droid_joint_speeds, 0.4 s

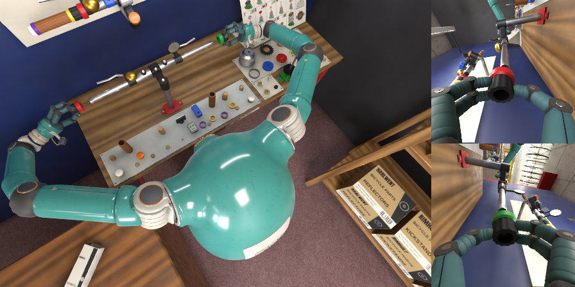R joints 75 79 -79 60 21 82 55, 568 -332 183, 25 97 6, -21 -1 98, 28, tips 0 -21 130, 12 25 131, -12 24 131. L joints 88 80 -104 60 33 86 48, 564 342 185, 26 -96 5, 21 0 -98, 28, tips 0 22 130, 12 -24 131, -12 -23 131. Torso joints 441. Base. Camera -67 134 932, 28 -21 -94, -54 -84 3

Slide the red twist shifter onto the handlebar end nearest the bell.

[0.02, -0.01, 0.01, 0.19, -0.04, -0.18, -0.03, 0.89, 0.000, 0.000, 0.000, 0.000, 0.000, 0.000, 0.000, 0.000, 0.000, 0.10, -0.02, -0.09, 0.20, 0.02, -0.18, -0.09, 0.90, 0.000, 0.000, 0.000, 0.000, 0.000, 0.000, 0.000, 0.000, 0.000, 0.000, 0.000, 0.000, 0.000]
